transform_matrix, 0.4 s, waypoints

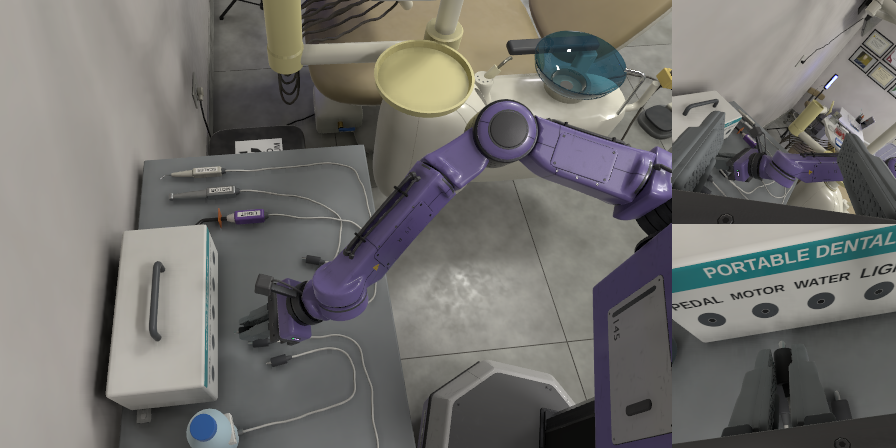R 688 26 65, 70 25 -67, 34 -94 1, 15. L 487 251 409, 65 -76 -7, -66 -61 44, 94. Camera 501 264 931, 9 -48 -87, -97 -22 2
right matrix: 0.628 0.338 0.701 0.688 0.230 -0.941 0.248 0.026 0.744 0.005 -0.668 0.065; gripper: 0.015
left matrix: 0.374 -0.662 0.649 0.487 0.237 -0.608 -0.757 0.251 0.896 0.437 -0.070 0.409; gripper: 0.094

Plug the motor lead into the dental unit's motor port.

right matrix: 0.629 0.330 0.704 0.706 0.218 -0.944 0.248 0.046 0.746 -0.002 -0.665 0.062; gripper: 0.000
left matrix: 0.374 -0.663 0.649 0.487 0.237 -0.608 -0.758 0.250 0.897 0.437 -0.070 0.410
